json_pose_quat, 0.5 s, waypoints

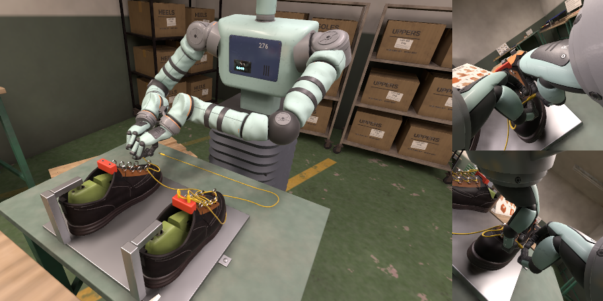R 499 -170 84, 49 25 -84, 84 13 53, 0, tips 16 32 90, 16 43 91, 6 38 52. L 497 -150 81, 23 -28 -93, -97 2 -25, 6, tips 15 -26 91, 15 -53 92, 5 -37 62. Base. Camera 927 361 491, -76 -41 -50, -50 86 6
{"right": {"position": [0.499, -0.170, 0.084], "rotation": [0.115, 0.604, 0.744, 0.262], "gripper": 0.000, "thumb": [0.016, 0.032, 0.090], "index": [0.016, 0.043, 0.091], "middle": [0.006, 0.038, 0.052]}, "left": {"position": [0.497, -0.150, 0.081], "rotation": [0.013, 0.675, -0.713, 0.187], "gripper": 0.006, "thumb": [0.015, -0.026, 0.091], "index": [0.015, -0.053, 0.092], "middle": [0.005, -0.037, 0.062]}, "base": [0.000, 0.000, 0.000]}

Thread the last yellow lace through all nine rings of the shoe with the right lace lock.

{"right": {"position": [0.499, -0.169, 0.084], "gripper": 0.001, "thumb": [0.015, 0.037, 0.088], "index": [0.016, 0.039, 0.089]}, "left": {"position": [0.497, -0.151, 0.081], "rotation": [0.012, 0.675, -0.713, 0.186], "gripper": 0.000, "thumb": [0.015, -0.032, 0.091], "index": [0.017, -0.042, 0.091]}}
